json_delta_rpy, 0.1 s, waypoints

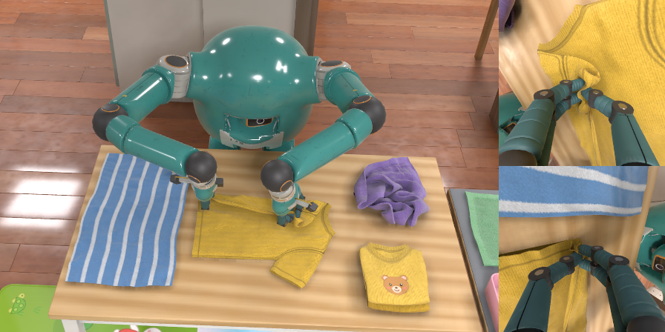R 477 -106 809, -49 -1 -87, -87 0 49, 0, tips 0 -8 145, 12 4 147, -12 2 146. L 539 115 814, -36 21 -91, 78 -46 -42, 0, tips 0 6 145, 12 -4 146, -12 -6 147. Base. Camera 1634 23 1993, -73 -1 -68, -4 100 2

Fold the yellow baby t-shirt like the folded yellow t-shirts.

{"right": {"position": {"x": 0.4, "y": -0.2, "z": -0.2}, "rotation": {"roll": 0.3, "pitch": -5.9, "yaw": 0.0}, "grip": 0.14, "thumb": {"thumb_x": 0.0, "thumb_y": -15.9, "thumb_z": -0.1}, "index": {"index_x": 0.0, "index_y": 19.7, "index_z": -0.6}, "middle": {"middle_x": 0.0, "middle_y": 21.1, "middle_z": 0.4}}, "left": {"position": {"x": 0.2, "y": 0.1, "z": -0.1}, "rotation": {"roll": -2.4, "pitch": -4.5, "yaw": 0.1}, "grip": 0.13, "thumb": {"thumb_x": 0.0, "thumb_y": 17.0, "thumb_z": -0.1}, "index": {"index_x": 0.0, "index_y": -19.6, "index_z": 0.5}, "middle": {"middle_x": 0.0, "middle_y": -17.6, "middle_z": -0.6}}, "base": {"forward": -0.2, "left": -0.6, "turn_left": 0.0}}
